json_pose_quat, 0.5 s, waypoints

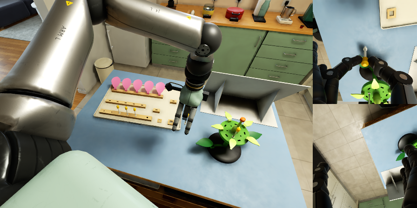R 464 -376 481, 0 0 -100, 0 100 0, 126, tips 0 -75 145, 23 74 147, 0 74 147, -23 74 147. L 505 153 235, -2 0 -100, 99 16 -2, 8, tips 0 14 144, 23 -85 143, 0 -12 147, -23 -78 145. Base. Head 34 48. Camera 121 43 716, 56 37 -74, 55 -83 0
{"right": {"position": [0.464, -0.376, 0.481], "rotation": [0.001, 0.000, -1.000, 0.000], "gripper": 0.126, "thumb": [0.000, -0.075, 0.145], "index": [0.023, 0.074, 0.147], "middle": [0.000, 0.074, 0.147], "ring": [-0.023, 0.074, 0.147]}, "left": {"position": [0.505, 0.153, 0.235], "rotation": [0.010, -0.647, -0.762, 0.007], "gripper": 0.008, "thumb": [0.000, 0.014, 0.144], "index": [0.023, -0.085, 0.143], "middle": [0.000, -0.012, 0.147], "ring": [-0.023, -0.078, 0.145]}, "base": [0.000, 0.000, 0.000], "head": [0.585, 0.833]}

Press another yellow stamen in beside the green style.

{"right": {"position": [0.464, -0.378, 0.481], "rotation": [0.000, 0.000, -1.000, 0.000]}, "left": {"position": [0.570, 0.022, 0.260], "rotation": [0.009, -0.737, -0.676, 0.007], "gripper": 0.000, "thumb": [0.000, 0.008, 0.142], "middle": [0.000, -0.001, 0.142]}, "head": [0.587, 0.833]}
